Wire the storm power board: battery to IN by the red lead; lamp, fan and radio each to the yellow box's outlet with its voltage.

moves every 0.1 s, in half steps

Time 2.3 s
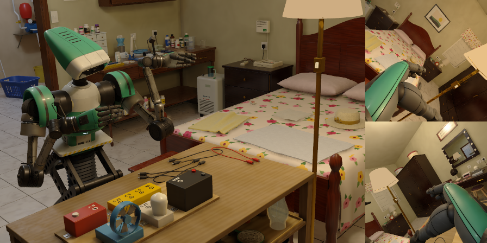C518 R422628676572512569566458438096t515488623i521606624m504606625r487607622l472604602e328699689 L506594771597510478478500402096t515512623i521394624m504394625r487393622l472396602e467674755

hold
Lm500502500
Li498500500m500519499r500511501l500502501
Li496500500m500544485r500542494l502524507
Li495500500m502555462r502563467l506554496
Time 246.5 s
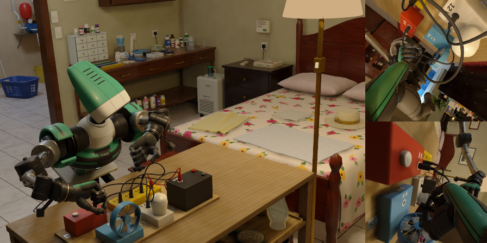C518 R429682574581556480524499597000t518537605i518560608m507545562r490543555l478542550e352668631 L465650593526508404582446518011t518472606i517435608m507457574r490460566l478461560e467653723

hold
hold
R517502504495500494500
R531508505491500489500
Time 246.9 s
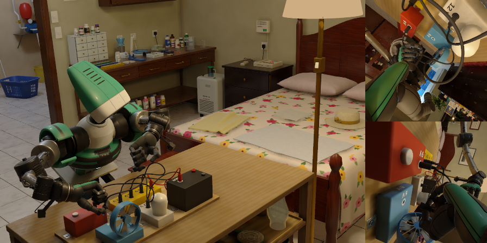C518 R430682574581554480524500597000t518537605i518560608m507545562r490543555l478542550e351668631 L465650593526508404582446518011t518472606i517435608m507457574r490460566l478461560e467653723

R535516505489500488500
R529520504493500490500e496528499
R519522504495500494500
R512522501496500495500
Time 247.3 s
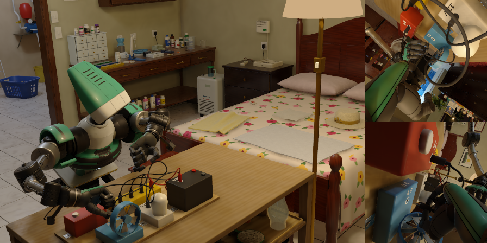C518 R436687575585547477524504597000t518537605i518560608m507545562r490543555l478542550e350673631 L465651593526508404582446518011t518472606i517435608m507457574r490460566l478461560e467654723

R507518500
R503520502
R502514501498500499500
R500510500
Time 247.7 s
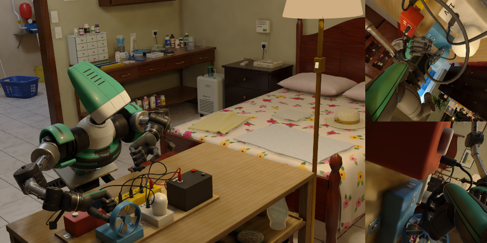C518 R437690575586546476524505597000t518537605i518560608m507545562r490543555l478542550e350675631 L465650593526508404582446518011t518472606i517435608m507457574r490460566l478461560e467654723

hold
R499500502
hold
hold
R502504501
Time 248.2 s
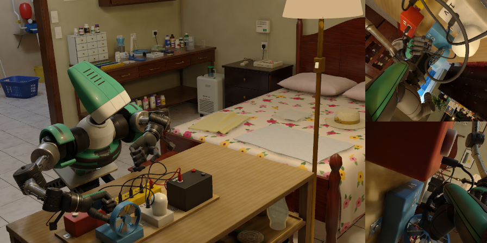C518 R437691575586546476524505597000t518537605i518560608m507545562r490543555l478542550e349676631 L465650593526508404582446518011t518472606i517435608m507457574r490460566l478461560e467654723

R503506500
R503508500
R500508500
R499508502
